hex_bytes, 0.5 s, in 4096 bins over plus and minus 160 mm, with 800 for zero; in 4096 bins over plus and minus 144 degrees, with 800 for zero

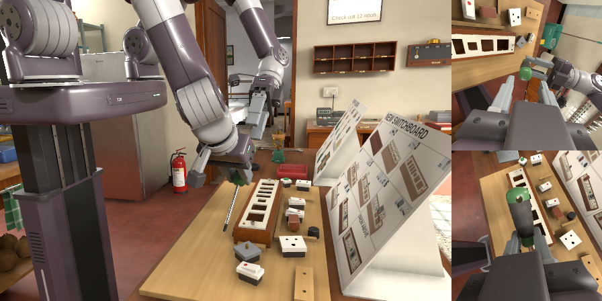R 23 202 583, 28 75 60, 90 1 -43, 27. L 63 114 666, -30 70 -64, -19 -71 -68, 47. Base. Camera 363, -1 24 97, 100 3 0

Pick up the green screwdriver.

80C8087FC800800800FFF8057E49048008008007F1800800800
